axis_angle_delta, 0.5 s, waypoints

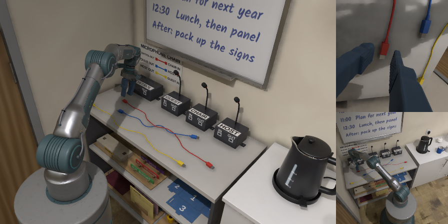R 606 344 818, -29 2 -96, -95 7 29, 32. Base. Camera -264 -744 1663, 62 53 -57, 67 -74 3

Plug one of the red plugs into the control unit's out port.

position: -0.4 -0.6 -2.5; gripper: 2.1
base: 0.0 0.0 0.0
